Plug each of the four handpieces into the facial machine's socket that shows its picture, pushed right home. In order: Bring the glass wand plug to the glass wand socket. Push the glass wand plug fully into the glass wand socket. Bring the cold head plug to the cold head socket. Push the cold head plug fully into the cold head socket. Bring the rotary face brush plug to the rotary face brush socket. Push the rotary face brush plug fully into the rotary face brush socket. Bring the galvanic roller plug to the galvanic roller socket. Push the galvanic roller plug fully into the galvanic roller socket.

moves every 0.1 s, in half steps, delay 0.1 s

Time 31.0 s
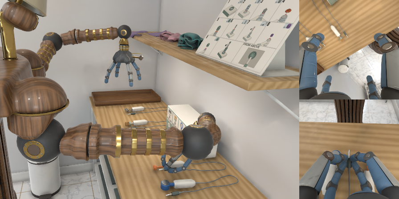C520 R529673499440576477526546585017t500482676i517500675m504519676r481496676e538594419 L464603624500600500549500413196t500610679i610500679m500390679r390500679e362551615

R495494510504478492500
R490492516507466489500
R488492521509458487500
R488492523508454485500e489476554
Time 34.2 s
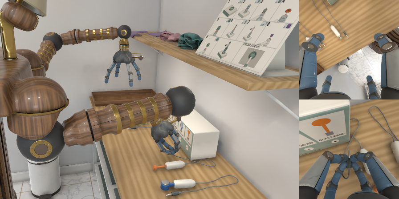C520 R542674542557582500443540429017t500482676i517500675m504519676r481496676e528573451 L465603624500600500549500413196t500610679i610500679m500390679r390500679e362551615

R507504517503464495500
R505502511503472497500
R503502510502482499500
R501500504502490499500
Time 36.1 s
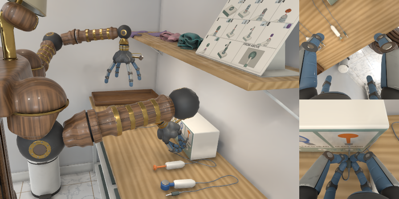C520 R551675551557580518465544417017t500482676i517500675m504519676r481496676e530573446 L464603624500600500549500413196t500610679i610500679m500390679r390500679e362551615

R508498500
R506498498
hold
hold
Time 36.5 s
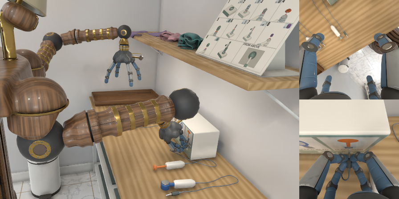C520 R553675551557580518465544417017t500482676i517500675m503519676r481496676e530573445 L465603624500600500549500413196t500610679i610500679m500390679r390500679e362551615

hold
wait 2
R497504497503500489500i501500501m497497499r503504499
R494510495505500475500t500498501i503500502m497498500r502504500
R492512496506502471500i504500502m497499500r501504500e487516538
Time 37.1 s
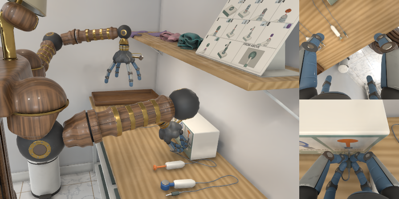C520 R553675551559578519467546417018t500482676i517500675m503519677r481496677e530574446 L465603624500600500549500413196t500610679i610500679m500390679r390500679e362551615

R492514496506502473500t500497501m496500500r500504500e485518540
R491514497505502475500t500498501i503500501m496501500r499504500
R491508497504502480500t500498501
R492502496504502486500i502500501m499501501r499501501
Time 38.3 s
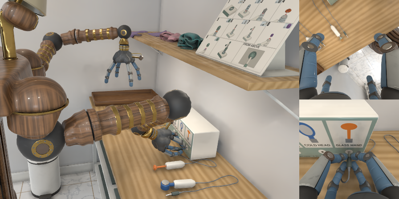C520 R551677551582552523484560422019t500480679i519500679m500519680r481500680e526579457 L464603624500600500549500413196t500610679i610500679m500390679r390500679e362551615

Rt500503498i495500496m500493496r507500496
R499498498501500497500t500511493i482500489m500482489r518500489
R499500498503500495500t500518488i473500481m500472481r528500481
R499500498502500493500t500519488i471500481m500472481r529500481
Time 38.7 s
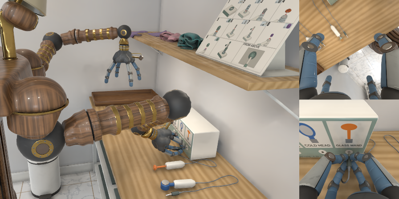C520 R551677551583551523484561422014t500482678i517500678m500516678r483500678e526579457 L464603624500600500549500413196t500610679i610500679m500390679r390500679e362551615

R499500498502500493500t500520487i470500479m499471480r530500480
R499500498503500495500t500522485i467500476m499468477r532500477
R502500499501500496500t500524484i465500474m499467476r534501475
R506500500
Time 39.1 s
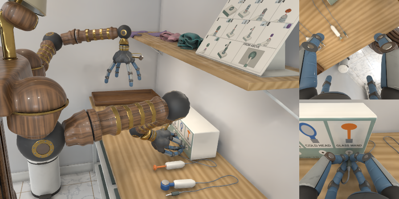C520 R551677551585547524487563423012t500483678i516500678m501515677r485500677e525580459 L464603624500600500549500413196t500610679i610500679m500390679r390500679e362551616

R511500501t500523484
R513500500t500526482i462499471m499464472r537500472
R515500502
R520500502t500525482
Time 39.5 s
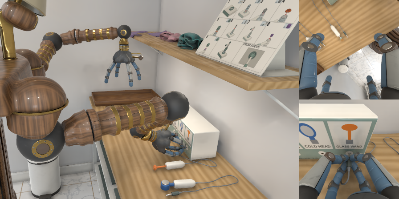C520 R552677552586546524488563423011t500484677i516500677m500515677r485500677e525581459 L464603624500600500549500413196t500610679i610500679m500390679r390500679e362551616

R520500502
R518500503
R522500504
R525500505
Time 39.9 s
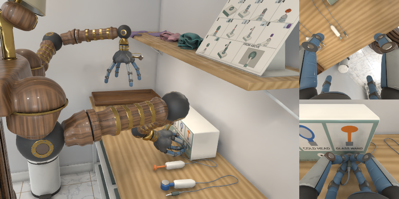C520 R554677552586546524488563423011t500484677i516501677m500515677r485500677e525581459 L464603624500600500549500413196t500610679i610500679m500390679r390500679e362551616

R529500506t500524483i463499472m500462471r538500471
R526500504
R524500503
hold
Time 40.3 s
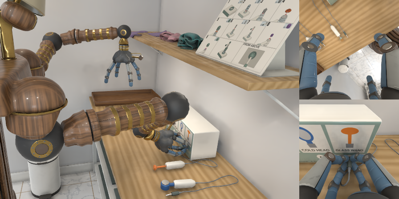C520 R556677553586546524488562423010t500486676i516502677m500516677r485501677e525581458 L464603624500600500549500413196t500610679i610500679m500390679r390500679e362551616

hold
R520500502
R515500500
hold
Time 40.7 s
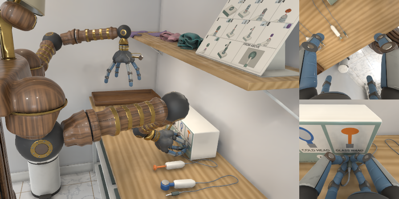C520 R556677553586546524488562423010t500486676i516502677m500516678r485501677e525581459 L464603624500600500549500413196t500610679i610500679m500390679r390500679e362551616

hold
hold
R510500499501502502500t500512493i480499488m500479487r521499487
R506498498499502504500t500500499i499500500m500499500r501500500e498492501
R501498497500500506500t500499500i501500500m500501500r499500500
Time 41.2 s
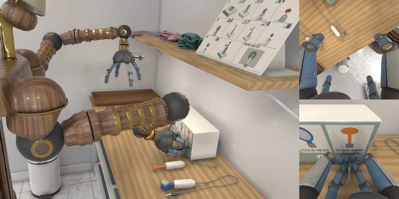C520 R556677553585546524487562423011t500485676i516502677m500516678r485501678e525581459 L464603624500600500549500413196t500610679i610500679m500390679r390500679e362551616

R496498495500500506500t500499500i501500500m500501500r499500500
R494498494498500507500t500498500i501500500m500501499r499500499
R489496493498500507500t500498500i502500500m500501499r499500499
R490496495t500499499i501500499r499500499
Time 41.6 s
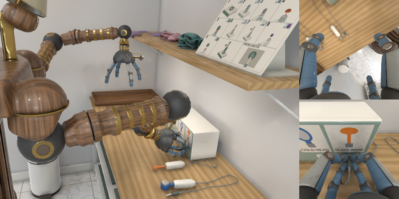C520 R555677552583550523485561422017t500482677i519502678m500519678r482501678e526579458 L465603624500600500549500413196t500610679i610500679m500390679r390500679e362551615

R492498496
hold
Rt500501500
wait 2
Rt500499503i499498502m500497501r502499501
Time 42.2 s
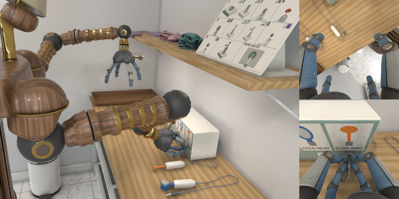C520 R554677552583551523484561422018t500482676i519502677m500520678r481501678e526579457 L465603624500600500549500413196t500610679i610500679m500390679r390500679e362551615

Rt500494503
R499498496501500497500i498498501r503499501
Ri495499500m500497500r504500500
R501498497501500497500t500501500i499500500m500499499r501500500
R501498497501500496500t500512495i485500491m500484491r516500491
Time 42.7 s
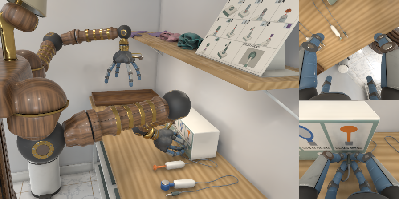C520 R553677552583550523485561422022t500476679i519500679m500518679r482500679e526579457 L464603624500600500549500413196t500610679i610500679m500390679r390500679e362551615

R502500499500500494500t500522488i471500480m500469479r530500479
R500500500503500495500t500526482i461500469m500460469r540501468
R499498498503500495500t500523484i463500471m500462470
R499498498r538501470
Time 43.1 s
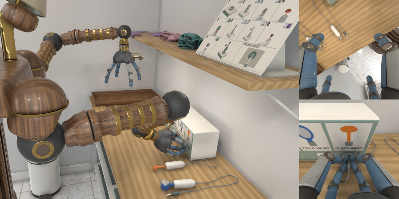C520 R554677552585547524487562423011t500483676i516501677m500514677r484499678e525580458 L465603624500600500549500413196t500610679i610500679m500390679r390500679e362551615

R504498499
R506498500
R511498501
R515500502
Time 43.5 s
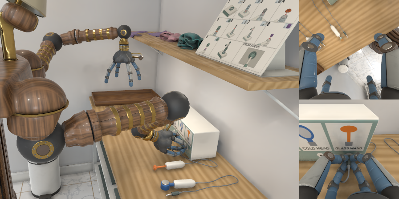C520 R554677552586546524488563423011t500484676i515501677m500514677r485500678e525581459 L464603624500600500549500413196t500610679i610500679m500390679r390500679e362551615

R518500503
R518500503
hold
hold
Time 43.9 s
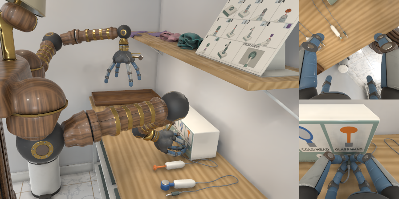C520 R555677552586546524488563423011t500484676i515501677m500514677r485500677e525581459 L464603624500600500549500413196t500610679i610500679m500390679r390500679e362551615

R506498500
R502498499
hold
hold
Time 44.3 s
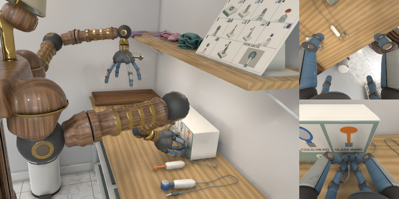C520 R555677552586546524488563423011t500484676i515501677m500514677r485500677e525581459 L465603624500600500549500413196t500610679i610500679m500390679r390500679e362551615

hold
R501498497t500511494i480499488m500479487r521501488
R497496499t500499500i499500500m500499500r501500500
R491490497i501500500m500501500r499500500
R481482493t500499499i501500499m500501499r499500499
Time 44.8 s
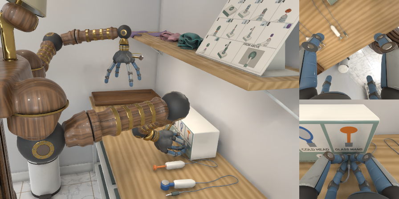C520 R555677552586546524488563423014t500482676i517501678m500516678r483500679e525581459 L465603624500600500549500413196t500610679i610500679m500390679r390500679e362551615

R458468486t500498500i501500499m500500499r499500499
R438454482t500497500i503500500m500499498r500500498
R430448478t500489502i511500501m500510499r491501499e490466509
R439454479t500483502i517499501m500518500r484500500
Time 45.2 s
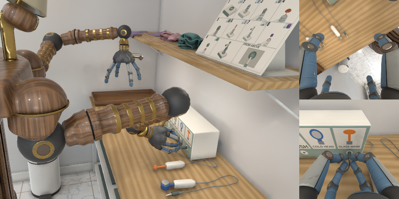C520 R545670550586546524488563423018t500480676i518501677m500518678r481499678e525576458 L464603624500600500549500413196t500610679i610500679m500390679r390500679e362551615

R462472487t500479502i521499501m500522501r479500501
Rt500485501i517499501m500517501r483500501
Rt500493501
Ri505500501m500505501
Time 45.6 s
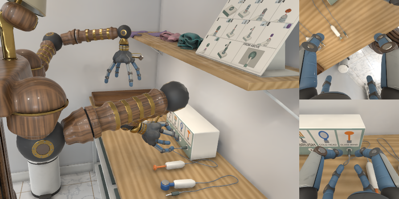C520 R538665548586546524488563423062t500458678i539500678m500540678r460500678e523572459 L465603624500600500549500413196t500610679i610500679m500390679r390500679e362551615

R499498496
R498492486500488500500
R496486474502472499500
R497482463502458499500
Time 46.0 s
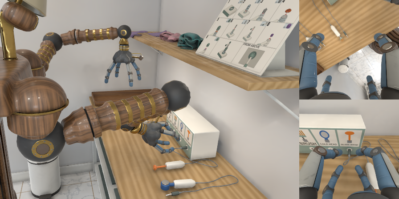C520 R538664546584546529493563422065t500458679i542500679m500543679r457500679e524570457 L464603624500600500549500413196t500610679i610500679m500390679r390500679e362551615

R498480459502448499500
R496480459502444499500
R495484464502442499500e519450387
R497486470502442499500e514460385
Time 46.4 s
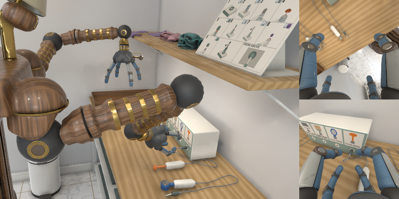C520 R536660539564544563527564428065t500458679i542500679m500543679r457500679e531556431 L465603624500600500549500413196t500610679i610500679m500390679r390500679e362551616

R497490471503442501500e513474379
R498492473503442501500e511494379
R499492475502442499500e512512375
R499494475500444500500e511534373
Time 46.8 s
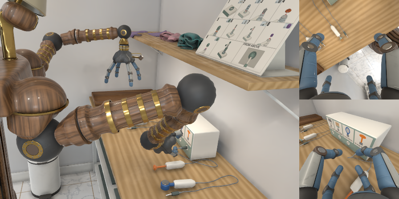C520 R534658535537544582551564443065t500458679i542500679m500543679r457500679e532552412 L464603624500600500549500413196t500610679i610500679m500390679r390500679e362551616

R501494477501448502500
R502494480501454502500
R503496482500460500500
R503498482500466500500
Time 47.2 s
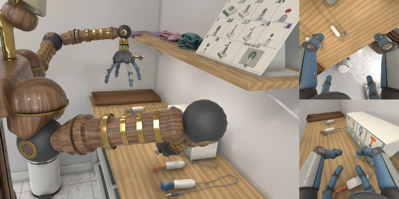C520 R533657532505545589568564464065t500458679i542500679m500543679r457500679e534562387 L464603624500600500549500413196t500610679i610500679m500390679r390500679e362551616

R505498482500466500500
R504496480500462500500e490660434
R506494477501462502500e486642456
R504494474501458502500
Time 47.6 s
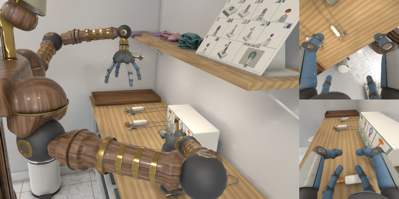C520 R533657528481546587575563483065t500458679i542500679m500543679r457500679e533589369 L465603624500600500549500413196t500610679i610500679m500390679r390500679e362551616

R503494470498452501500
R502492466497448499500
R502494460495446497500
R502496453494444495500
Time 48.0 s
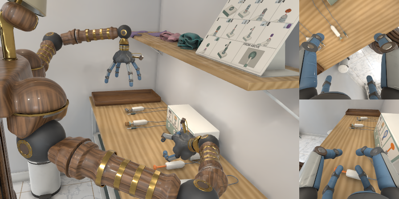C520 R533656520452547574577563510065t500458679i542500679m500543679r457500679e532608369 L465603624500600500549500413196t500610679i610500679m500390679r390500679e362551616

R503496449494444495500e521484567
R503498442491446492500e520474565
R503500436491446490500e517472562
R505504429491446486500
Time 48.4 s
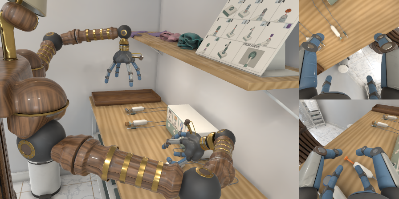C520 R533656507430553547571560537065t500458679i542500679m500543679r457500679e535606380 L465603624500600500548500413196t500610679i610500679m500390679r390500679e362551616

R506508425493448483500
R507512420492448481500
R506518417493450477500
R505520421495454476500e503468510
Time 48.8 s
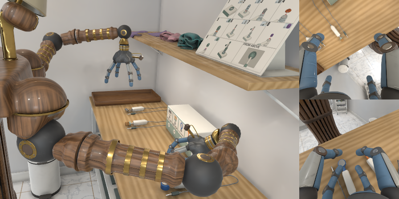C520 R534659489425564515559554560065t500458679i542500679m500543679r457500679e537600387 L465603624500600500549500413196t500610679i610500679m500390679r390500679e362551615

R503522430498460480500e503470501
R503520442499468484500
R503514455500476485500
R502506474501484489500
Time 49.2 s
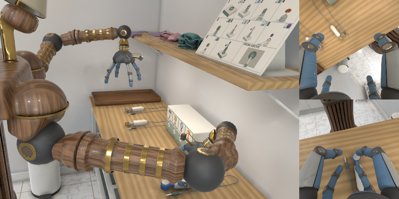C520 R535664474434575496548547574065t500458679i542500679m500543679r457500679e537595384 L464603624500600500549500413196t500610679i610500679m500390679r390500679e362552615

R498504488
hold
hold
hold
hold
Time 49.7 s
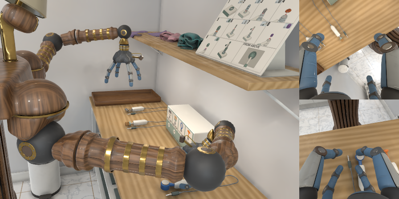C520 R536665471436577492546545576065t500458679i542500679m500543679r457500679e537593383 L465603624500600500549500413196t500610679i610500679m500390679r390500679e362551615

hold
R497498499
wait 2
R500522500t500503500i497500500m500497500r502500500
R501544502t500508500i492500500m500491500r508500500
R501558502t500510500i489500500m500489500r511500500
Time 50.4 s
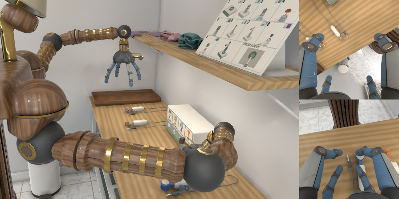C520 R536669472436577492546546576062t500459679i541500679m500541679r458500679e537594383 L464603624500600500549500413196t500610679i610500679m500390679r390500679e362551615

R501560502500500500500t500503499i495500498m500495498r504500499
R499552498t500501500i498500500m500498500r501500500
R499540496t500502500i498500500m499501501r503500500
R495538497t500504499i496500499m496505503r504500499
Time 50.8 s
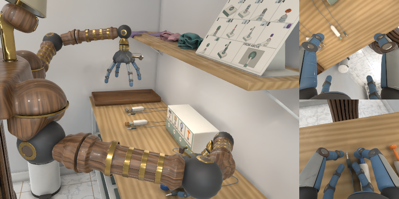C520 R537679472436577493546545577036t500465678i534500678m504521673r464500678e537601385 L464603624500600500548500413196t500610679i610500679m500390679r390500679e362551615

R496528501t500506498i491500497m498499500r509500497
R500508500t500508497i488500495m499491496r510501496
Rm499493497
Ri494500498m499495498
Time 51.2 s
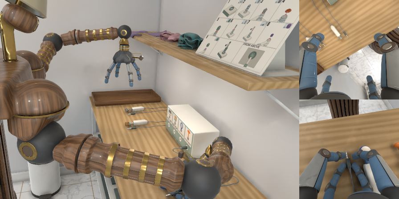C520 R536684473436577492546546576030t500473676i524500675m500523675r475499675e537604386 L465603624500600500549500413196t500610679i610500679m500390679r390500679e362552615

Rt500494503i509500504m500509504r493501504
R499498496i510500505m499512505r491501505
Rm499512505r490502505
Rm499511505r490502505
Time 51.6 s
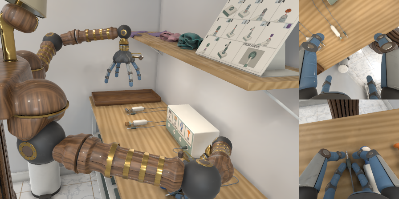C520 R536684472436577492546546576037t500469678i529500678m501526676r474499677e537604386 L464603624500600500549500413196t500610679i610500679m500390679r390500679e362551615

Rt500504500i497500500m499503503r498501503
R499506498t500510500i491500500m499495502r505501502
Rt500512500i488500500m499491501r510501501
R497508497t500512500i488500500m498490501r511501500
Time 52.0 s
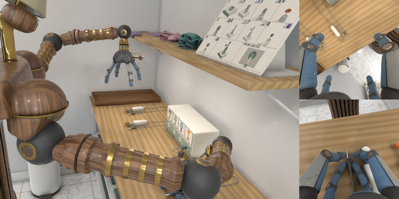C520 R536684472436577492546546576030t500475679i526500679m502524678r476498679e537604386 L465603624500600500549500413196t500610679i610500679m500390679r390500679e362552615

R497506497t500500499i499500499m498500499r501502499
R497506497t500500497i498500496m497498496r503503496
Rt500500497i498500496m497496496r504504495
Rt500502498
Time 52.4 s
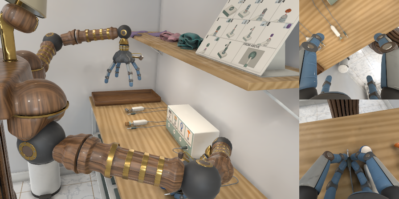C520 R536685472436577492546546576020t500480677i519500677m503520677r481496677e537605386 L464603624500600500549500413196t500610679i610500679m500390679r390500679e362552615

hold
Rm496497498
R497498499
R497492499
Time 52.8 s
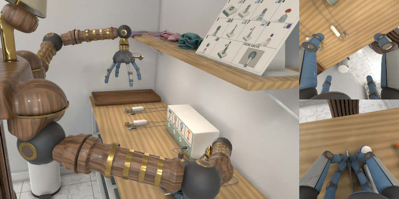C520 R536685472436577492546546576018t500482676i517500675m504519676r481496676e537605386 L465603624500600500549500413196t500610679i610500679m500390679r390500679e362552615

R499482498e501490504
R499470498e504478507
R499460498e504476505
R499452498
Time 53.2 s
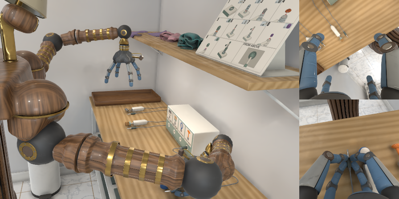C520 R536680472436577492546546576019t500482676i517500675m503520676r481497676e537602386 L465603624500600500549500413196t500610679i610500679m500390679r390500679e362552615

R499452498
R499472498
hold
hold
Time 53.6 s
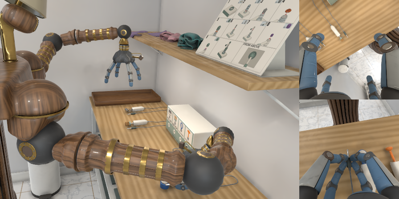C520 R536673472436577492546545576019t500482676i517500675m503520676r481497676e537597385 L464603624500600500549500413196t500610679i610500679m500390679r390500679e362552615

hold
hold
hold
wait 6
R487490512501512497500
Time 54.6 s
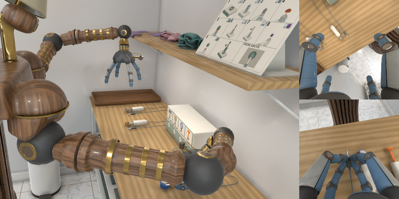C520 R536673472436577492546546576019t500482676i517500675m503520676r481497676e537598385 L465603624500600500549500413196t500610679i610500679m500390679r390500679e362552615

R475482529501524496500
R467476544500536494500
R463476557500546494500
R468478564501550491500e497484482
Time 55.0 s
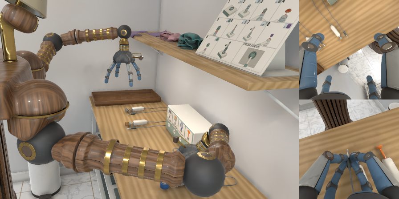C520 R531669481439579505562544565019t500482676i517500675m503520676r481497676e536596382 L465603624500600500549500413196t500610679i610500679m500390679r390500679e362552615

R473482569501552491500e497476484
R480488571502554493500
R485492572502554493500
R492492576501552491500
